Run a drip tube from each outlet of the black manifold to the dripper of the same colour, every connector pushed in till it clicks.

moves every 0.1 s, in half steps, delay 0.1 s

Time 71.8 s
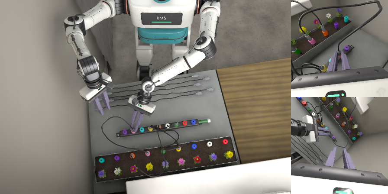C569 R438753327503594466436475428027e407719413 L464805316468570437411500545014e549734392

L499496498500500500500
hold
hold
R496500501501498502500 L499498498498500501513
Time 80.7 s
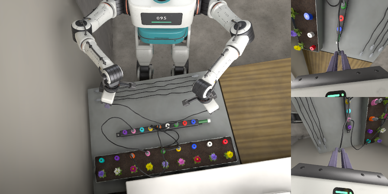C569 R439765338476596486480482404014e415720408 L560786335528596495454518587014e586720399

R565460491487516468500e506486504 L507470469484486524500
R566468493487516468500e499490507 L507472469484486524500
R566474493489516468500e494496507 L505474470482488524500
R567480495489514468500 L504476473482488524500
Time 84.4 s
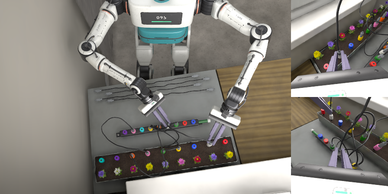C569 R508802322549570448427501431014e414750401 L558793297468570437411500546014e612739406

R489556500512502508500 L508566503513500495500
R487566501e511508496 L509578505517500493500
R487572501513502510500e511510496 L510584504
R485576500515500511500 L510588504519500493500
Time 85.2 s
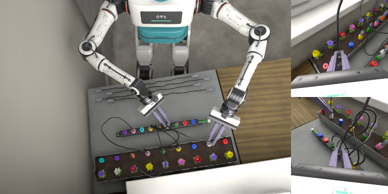C569 R507805322551570449428502431014e414751400 L558795297467570437411500546014e612741406

R497518499505502507500 L503522503507500495500e498490501
R499504498501502504500 L501508502503500497500e501494502
R499498498 L500500500502500499500e501496502
R499496498499500503500 L498498501
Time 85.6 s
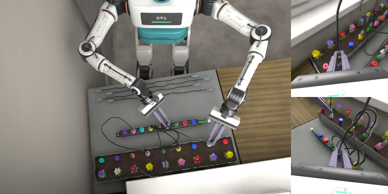C569 R507805322549570449427501431014e414750401 L558795297467570437411500546014e613739407

L500496500
hold
hold
R500498500500500500513 L500498500500500500513
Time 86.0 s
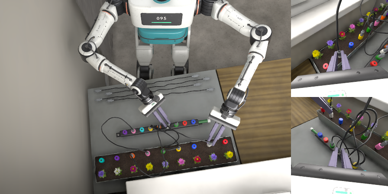C569 R508805322548571449427500431014e414750400 L558795297467571437411500546014e612739407

R500502500 L499500498
hold
hold
hold
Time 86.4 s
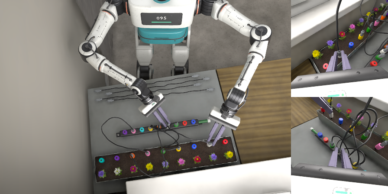C569 R508805322548571449427500431018e414750400 L558795297467570437411500546027e612739406

R498500501 L501502504
R497486503 L505490513
R494462507 L513472527
R488432513 L522450545501502497500
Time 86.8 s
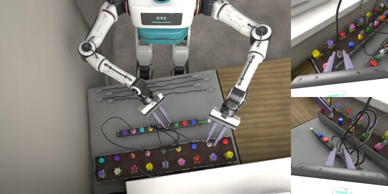C569 R507804322548571449427500431027e414749401 L558794298468571437411500546027e613738407

R479412517501498504500e482452514 L531434561504504494500
R474402521503496507500e488444513 L532428569508506488500
R472402522504494511500e494444513 L532428569512510482500
R464406523507492517500e501444513 L529432568515512479500
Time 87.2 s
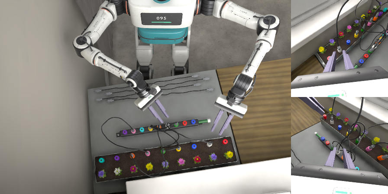C569 R503786326547573450428499430027e410740403 L564781310469574440412503548027e621733416

R457410526508492520500e505444513 L527436569518514476500
R452420530510490524500e510448513 L522446566519516473500
R446430532511486528500e513452512 L517454560521518472500
R442444532512486530500e517454510 L514466552522518470500
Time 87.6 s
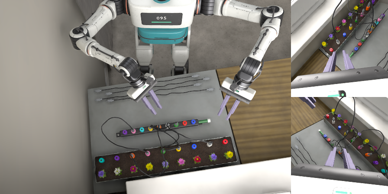C569 R494766332539581457434493426027e411728406 L570767324478584451419512557027e621725421

R439458531513486532500 L510472548522516470500
R436476530513486533500 L509482544520516470500
R436488530513484533500 L508488542520516470500
R438500529511484534500 L505498539520516470500e462468485
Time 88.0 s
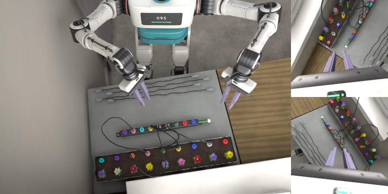C569 R481756339523592469445486418027e414720408 L573760335492594467430518569027e615718419

R438510527511486534500 L501502536520518470500
R438520527513486533500 L501506536520516470500
R439526526513484533500e501492504 L503512533520516470500
R441534526513484533500e500494504 L501520534520516470500
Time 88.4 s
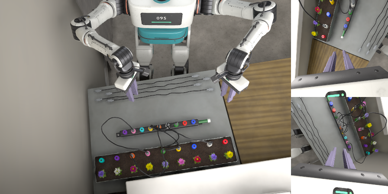C569 R467758345503598479459482410027e416717409 L573760343510598482444521580027e608712416

R441538526511486532500 L499526535519516473500
R441546526511486532500 L498532533519516473500
R442550523513486533500e496494506 L496538534520516470500
R444556522513484533500e500492504 L494544535520516470500
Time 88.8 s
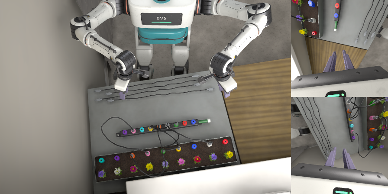C569 R455766351481597486475482405027e414717410 L573766351530595493459519589027e601711412

R447558523513484532500e500494504 L495550536519516471500
R447564523513486532500e501498502 L496560538519516473500
R448566521510486530500e502506495 L494568539519516473500
R452570519510486530500e502518488 L495578541518516476500
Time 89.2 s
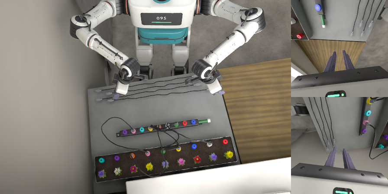C569 R442779356458591492490487401027e414716411 L572777359550587502474513596027e594712407

R454576520512486530500e506526483 L493584542516514476500
R460580518512486530500 L493588542515512479500
R463580515511486528500 L493588542512510482500e463538467
R472576511510488524500 L493580537508506488500e471532475
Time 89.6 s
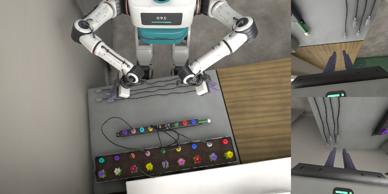C569 R432795360440579493503494400027e415721407 L571795368565575506486504599027e587718400

R481564507507490519500 L495568530506504493500e479530480
R491546504 L497548520
R496530501 L497530514
R501514502500500500500 L499512507
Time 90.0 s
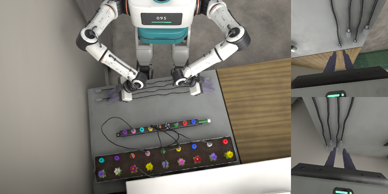C569 R428809361430571493511500401027e419728403 L570809374571570507490500600027e582725395

R500504500
hold
hold
R500504500500502500493 L500502500500500500493
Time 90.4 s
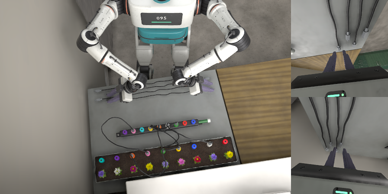C569 R428811361429571493511500401027e419729402 L570811375570571507490500599027e582726395

R502510499 L500506500
R502516499500502500500 L500508500
R500520500 L500510500
R500516500 L502510499
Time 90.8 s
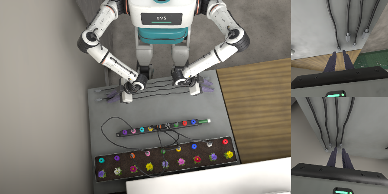C569 R428813361429571494509500400020e420731402 L570812375570571507490500599023e582726395

R502510499 L502510499
R501504493 L501510502500498500500
R501502487 L501510502
R501502487 L500512500
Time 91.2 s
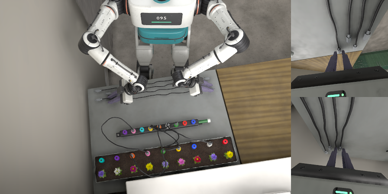C569 R428816361429570494509500400020e420732401 L570814375570571507489500599020e582728394

R502502488 L500512500
R500504494 L500510500
R499508498 L500508500
R500508500 L500506500
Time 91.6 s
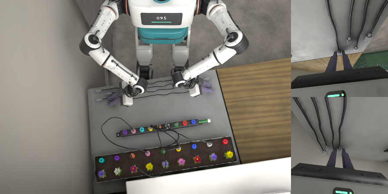C569 R428816358429571494509501400020e421733400 L570817375570571508489500599020e582729394

R500508500 L500504500
hold
hold
R500504500500500500480 L500504500500500500480
hold
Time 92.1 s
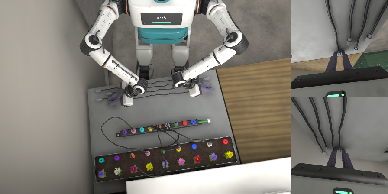C569 R428817358429570494509500400020e421734400 L570817375571570508489500599020e581730394

hold
hold
hold
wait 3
R502488499500500496500 L501492487500500504500
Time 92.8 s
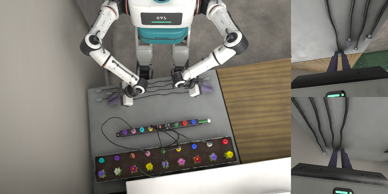C569 R428817359429570494509500400014e422734400 L570817375571570508489500599014e581730394

R504466499498502490500e484472513 L504478473497498508500
R508434499496506484500e475454523 L506456457494496513500
R517414500494510479500e471450529 L506438446491494516500
R526410500492510475500e471454531 L507430443489492522500
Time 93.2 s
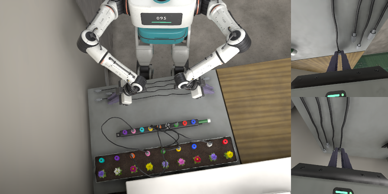C569 R429810358434575494507498400014e418729403 L571812370566574507487501599014e585727395

R534412499493510473500e477460529 L508428445488492524500
R542416498493512473500e484466524 L507428448488492524500
R546422497493512471500e489470522 L504428451488492524500
R550428495490512470500 L503428454487492527500
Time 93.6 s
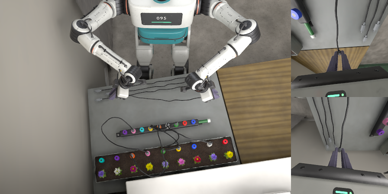C569 R437790358450586494498492400014e413719409 L572797358552585505480507598014e593720401

R554432496489512468500 L504430455487492527500e525480525
R559436496491512467500 L501432459487490527500e522482522
R562442494492512469500 L500434461485490527500e521488520
R565448491492512469500 L500438461486490529500e520492518
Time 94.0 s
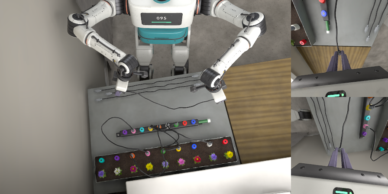C569 R448775357471595491487487402014e411714413 L573781348533594499472511595014e598716406

R568452492491512467500 L498440462486490529500e516494513
R570458492490512465500 L496444463486490529500e515496511
R571464489490512465500 L494448464486490529500e513498510
R575472487491512467500 L494452464487490531500
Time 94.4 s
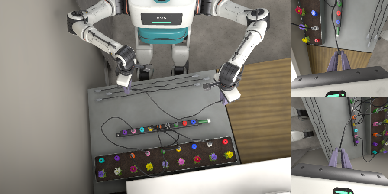C569 R463765356494599486474485405014e412712414 L572768340512599491462513592014e602715410

R577478487489512468500 L491456462487490531500
R580484485489512468500 L487462462486490529500
R581490483490512465500e500508494 L485468463484488530500
R584500479490512465500e501508493 L483478462485488532500
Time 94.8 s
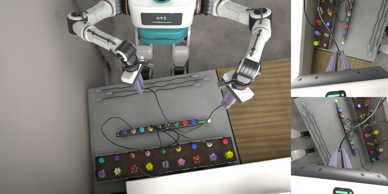C569 R480759353516596478462486409014e412714413 L570758332491598481452512587014e604716411

R588510478491512467500 L479486459487490531500
R588522473492512469500 L474494457486490529500
R588530471490510470500 L471504454484490530500
R587540470491510471500e515526479 L464518452485490532500
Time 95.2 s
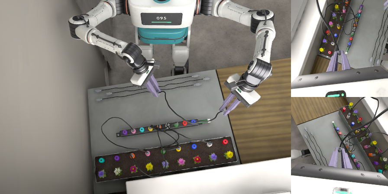C569 R499761348536588470450491414014e414717410 L566755323471591469442509581014e608720411

R586548468492508475500 L460534447487490531500
R581556466493508477500 L456550444489490526500e506534489
R575564466492506480500 L453560446489492522500
R568570464493506483500 L450566451490494517500
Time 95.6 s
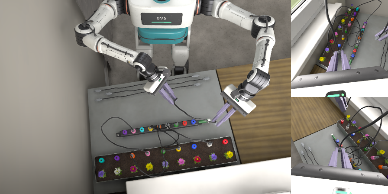C569 R517771341550578463443497418014e419723405 L557762312455579458435503576014e611727409

R565574463495506487500 L454572454493496514500
R561576463496504491500e552538475 L456576455496496510500
R554578463 L457574457
R545570467 L462566464
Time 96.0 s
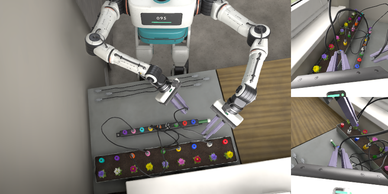C569 R532787334556571458440501420014e429733399 L547777301449571452432500573014e608736404

R535560473 L469556471
R523542482 L480538482
R513526488 L487522490
R504510494 L494510496
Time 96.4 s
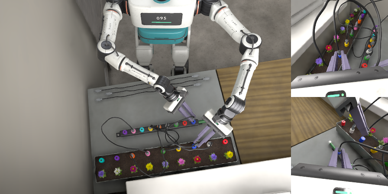C569 R540799328557571458440501420014e439741396 L540789295448571452432500573014e601743398

hold
R500500500
hold
hold
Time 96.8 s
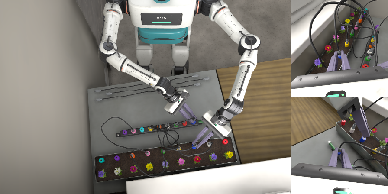C569 R541801327556571458440500420014e440742395 L540790294449571452432500573014e600743397

hold
R502502499 L499502498
R502504499 L499506498
R502508499 L497512499
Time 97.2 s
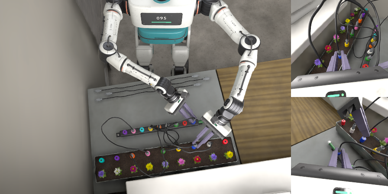C569 R541801327556571458440500420014e440742395 L540791294449571452432500573014e600743397

R500510500 L500512500e500498500
R498512501 L500514500
R498516501503500501500 L503518501502500499500
R496522500 L503526501506500498500
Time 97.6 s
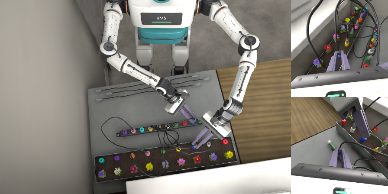C569 R541803327557571457440500420014e440743395 L539792294448570451432500573014e600744397

R496528500506500504500 L504534500
R494536500 L504544500507502495500
R492542501507500506500 L507550501508502493500
R489552500507500508500 L507562501510500492500
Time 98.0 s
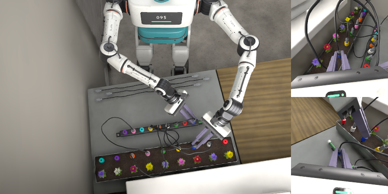C569 R541804327557570458440501420014e440745395 L539794294447570452432499573014e599745397

R489560500511500511500 L509572501512500491500
R487564501 L509572501
R487564501512502513500e515508500 L512578502513500490500
hold
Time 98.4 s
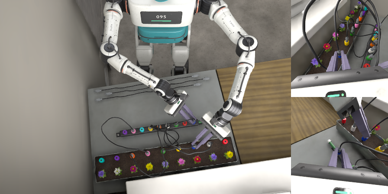C569 R541805327558570458440501420014e440747395 L539795294448570452432500574014e598747396

R487562501 L510576503
R489548500508500510500 L507558501512500491500
R494532500506500509500 L506538500509500494500
R496518501503500507500 L504522500505500496500e501488502
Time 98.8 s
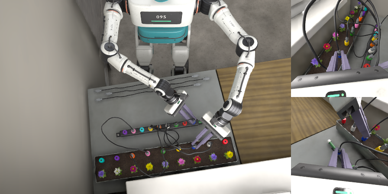C569 R541805327558570458440501420014e440746395 L539795294447570452432500573014e599747396

R498506501501500504500 L502506499501500497500e504486505
R500500500 L502500499
R500498500501502502500 L502496499499498498500
hold
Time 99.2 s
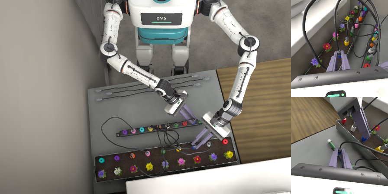C569 R541805327557571458440501420014e440744395 L539795294448570452432500574014e600745397

hold
R500500500500500500513 L499498498500500500513
R500504500 L499500498
hold
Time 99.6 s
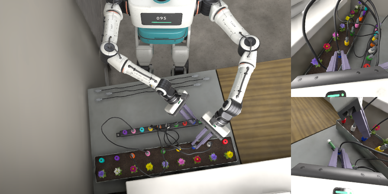C569 R541805327557571458440500420014e440744395 L539795294448571452432500573014e600745397

hold
hold
R498498501 L501500502
R497484503 L508490510
R491462506 L518476519
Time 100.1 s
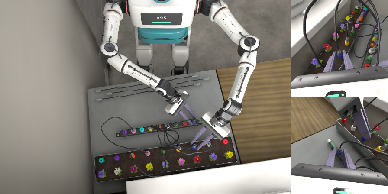C569 R541805327557571458440500420027e440744395 L539795294448570451432500573027e600745397

R485434510501500502500 L532456532
R477412511501498502500e474454510 L544440545499502498500
R469404514502496506500e475448514 L549432552502502495500
R463406515504496511500e483448516 L547432552505504491500
